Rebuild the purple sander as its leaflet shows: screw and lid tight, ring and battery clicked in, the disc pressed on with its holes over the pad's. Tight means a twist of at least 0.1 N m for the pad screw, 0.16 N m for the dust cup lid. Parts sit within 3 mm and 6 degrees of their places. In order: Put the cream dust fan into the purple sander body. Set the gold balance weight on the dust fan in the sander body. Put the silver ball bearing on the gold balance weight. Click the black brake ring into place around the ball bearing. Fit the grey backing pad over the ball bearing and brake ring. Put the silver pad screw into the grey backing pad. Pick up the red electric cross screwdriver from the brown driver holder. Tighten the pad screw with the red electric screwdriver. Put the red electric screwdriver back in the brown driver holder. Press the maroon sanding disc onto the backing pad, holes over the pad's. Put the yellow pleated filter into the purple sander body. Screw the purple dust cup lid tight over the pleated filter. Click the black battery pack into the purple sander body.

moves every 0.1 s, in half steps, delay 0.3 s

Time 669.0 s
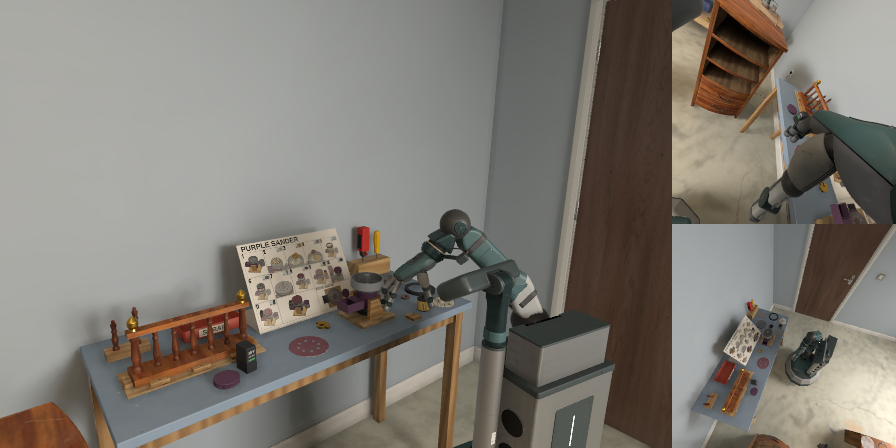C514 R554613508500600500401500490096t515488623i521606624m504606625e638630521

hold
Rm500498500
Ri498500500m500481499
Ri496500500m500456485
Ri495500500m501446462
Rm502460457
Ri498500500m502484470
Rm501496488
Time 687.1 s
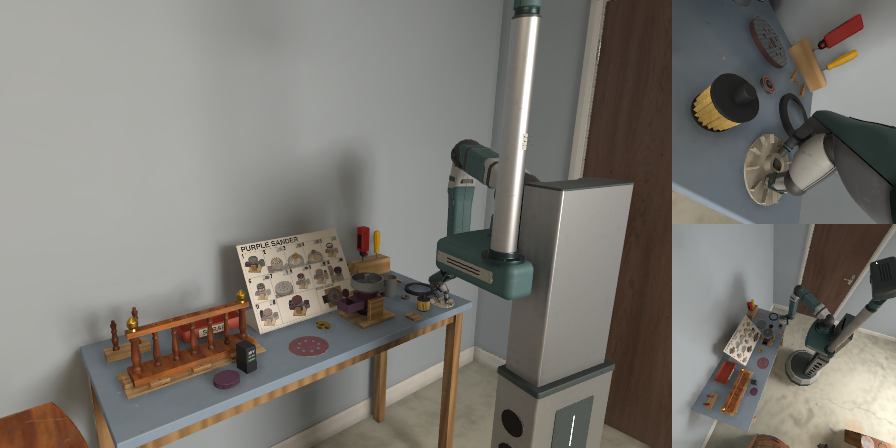C514 R608664640527595516451499587017t514521625i515563626m506544569e612525602

R506506503489532524500
R507506502490534522500
R508506500492536524500t504509498i501494498m500501499
R508506500493536525500
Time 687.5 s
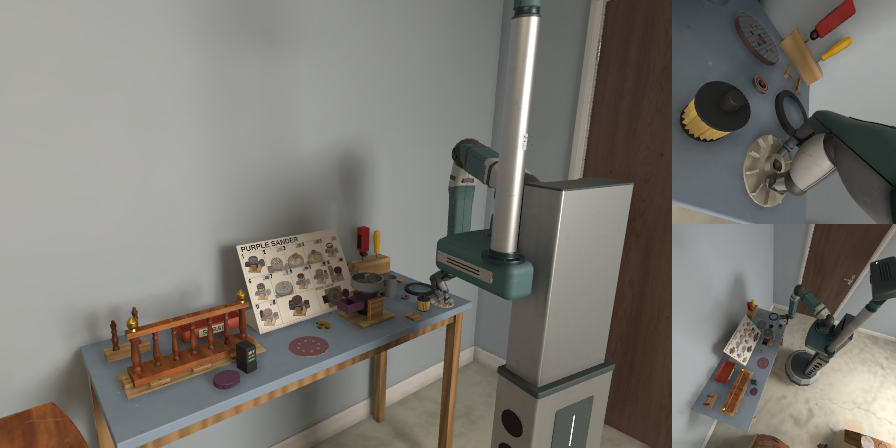C514 R607664640520598509462499592017t513521625i515562626m507544565e612525602

R507506499495536524500
R507506499497536524500
R507506499497536524500
R507506499499534523500
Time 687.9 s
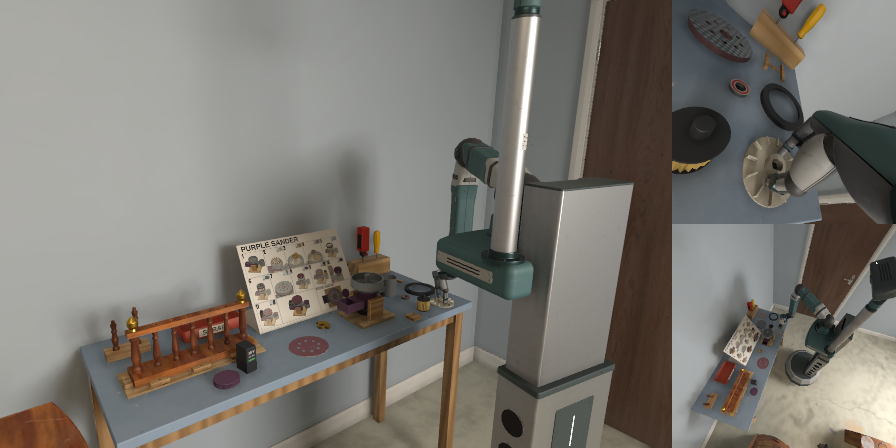C514 R608664640504600501486499599018t513521624i515563625m507545565e614524602

R506506497499522514500
hold
hold
Rt502506499i500495499
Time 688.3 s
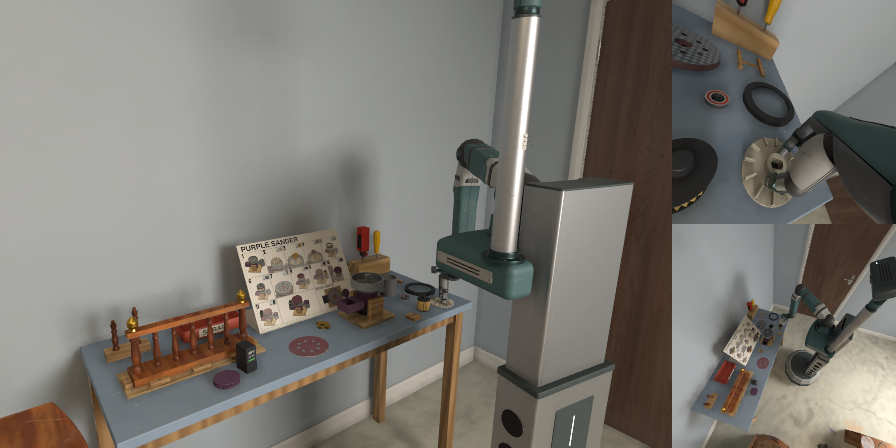C514 R608664640488599501509500600017t514521624i515563625m507545564e616525603

Rt501502500i500498500
Rt500499500i500501500
Rt500497500i500503500
Rt500495500i500506500
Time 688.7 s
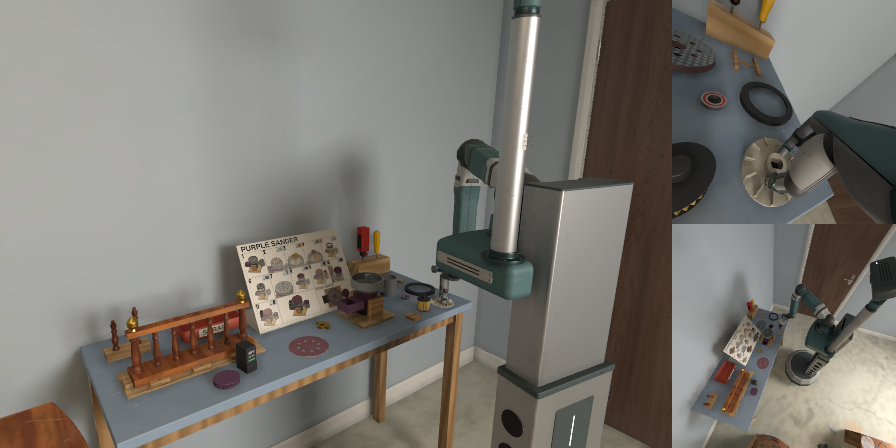C514 R608664640487599502511500599017t514521624i515563625m507545564e616525603

Rt500494500i500512500m500500502
Rt501493500i500513500m500497505
Ri500513500m500498508
R500502500501504501500t501493501i499512501m500500506
R500496497502516511500i499510501m500501504
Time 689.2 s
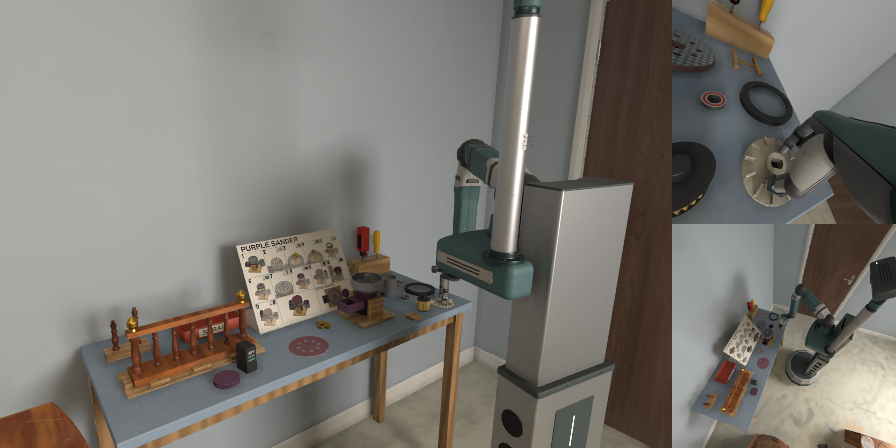C514 R608665640487599501511500599023t514518624i516569625m507544567e616525603

R502492493505528520500t500502500i499501500
R502500493506532524500t500510499i500491499m500500499
R503510494506528522500t500511499i501490499m500500497
R503510497504516513500t500504500i500496500m500500501
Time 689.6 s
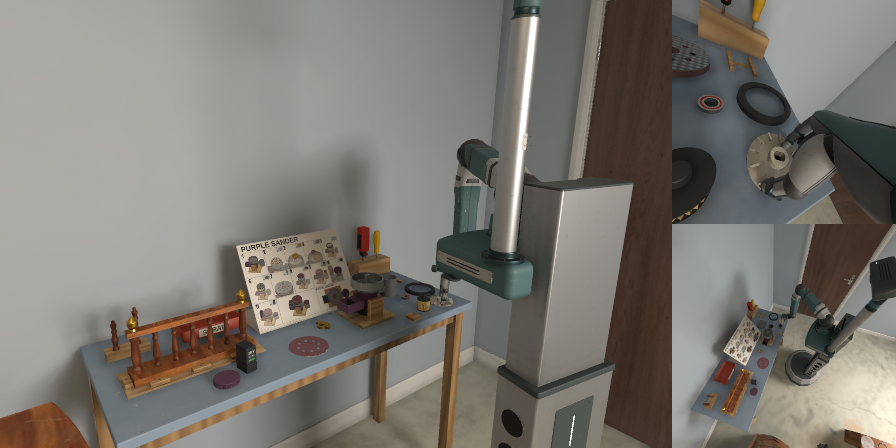C514 R608664640482598503518500598034t515513624i515580625m507544573e617525603

Rt500502501i500502501
Rt500502501
Rt500503500
R500506500t500504500
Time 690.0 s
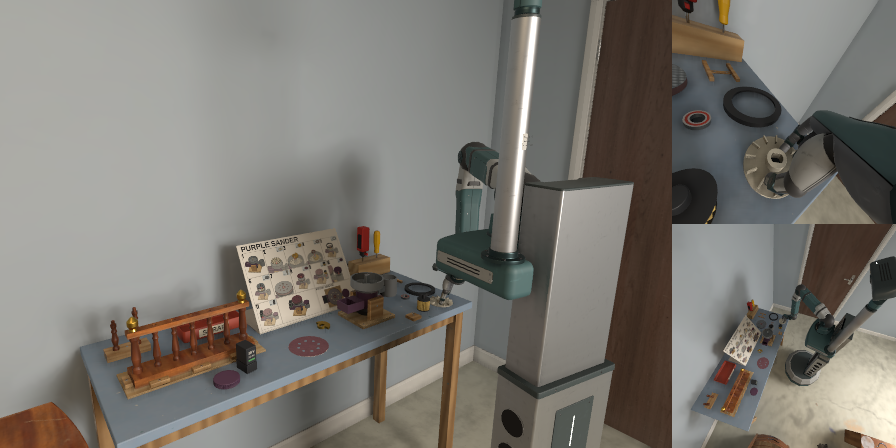C514 R608664639471595510533500594022t515521624i515572625m507543573e617527603

Rt500505500
hold
R500506500500500500500t500504500
Rt500503500
Rt499504500
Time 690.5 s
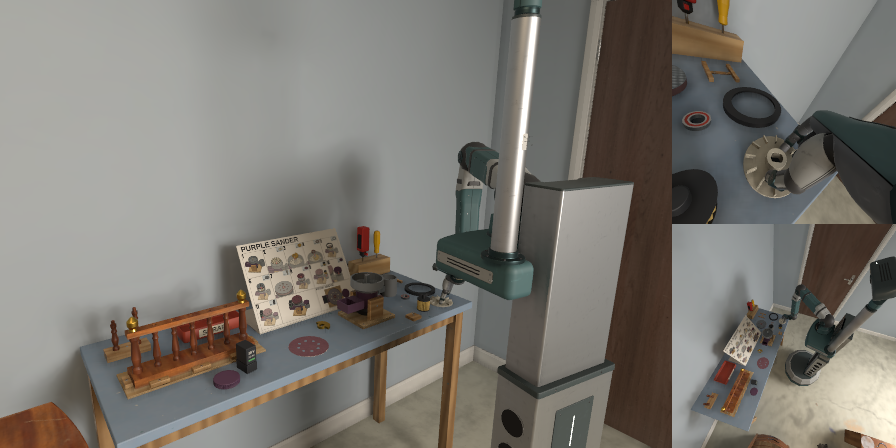C514 R608664639471595510533500594018t516526624i515574625m507544574e617527603

hold
Rt499504500
hold
Rt499504500
Rt499503499i500496499
Rt499506498i500492499m500500497
hold
Rm500500497
Ri501494499m500500497
R500506497499498499500m500500497
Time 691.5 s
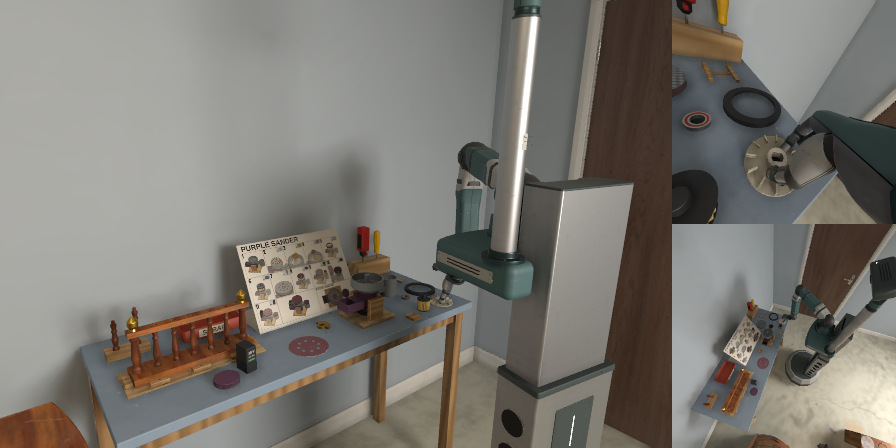C514 R608664639470595510534500594013t517530625i515573625m507544573e617527603

R497506500496486490500
R496504501493474480500m500500497
R496504501494468476500
R496504501495468477500
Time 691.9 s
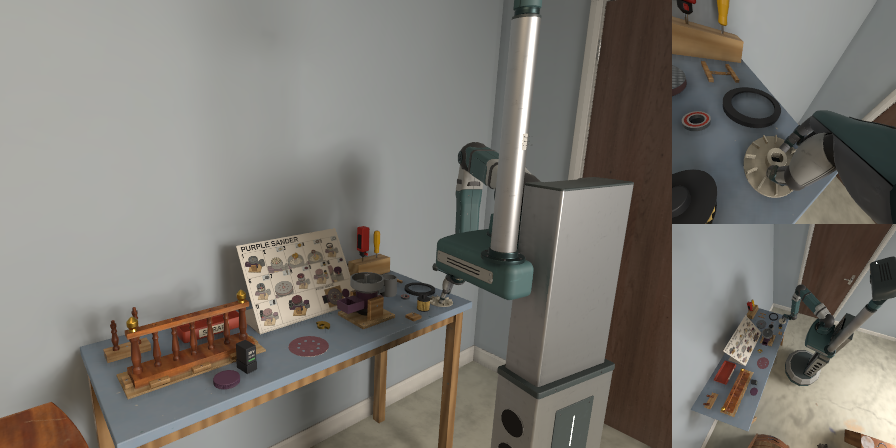C514 R608664639471595510533500594012t517531624i515572625m507544569e617527603

R496504501497478484500m500501498
hold
hold
hold
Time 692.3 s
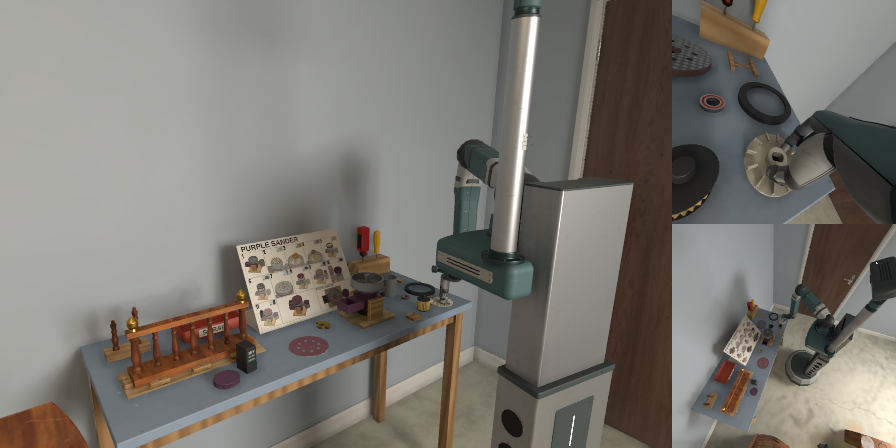C514 R608664639485599502513500599012t517531624i515573625m507544566e616525603

Rt499503500i500497500
Rt501500500i500499500
Rt500498500i500502500
Rt500495500i500504500
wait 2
Ri500503500
Rt500497500i500503500
Rt500496500i500503500
Ri500503500
R498500504499490493500i500504500
R494492508498476483500t500497501
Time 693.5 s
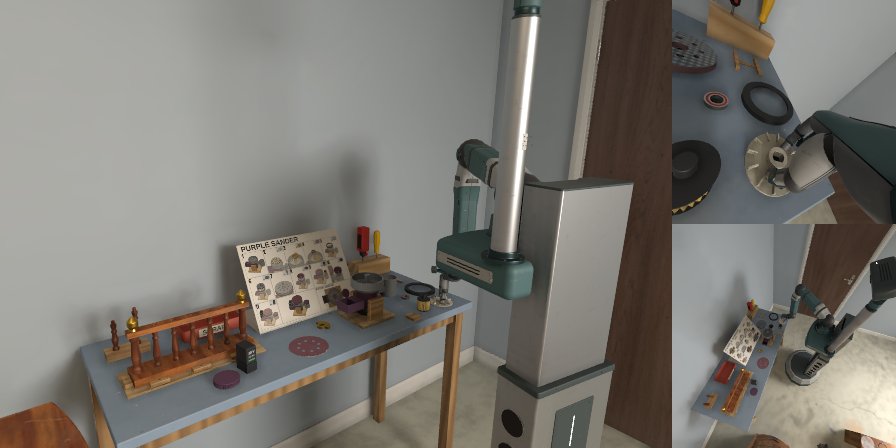C514 R608664639486599502511500599018t517527624i515576625m507545565e616525603

R491494511500466476500
R491502505500464476500i500500501
R494508503502472482500t498503500i500496500m500499510
Rt498504500i500495500
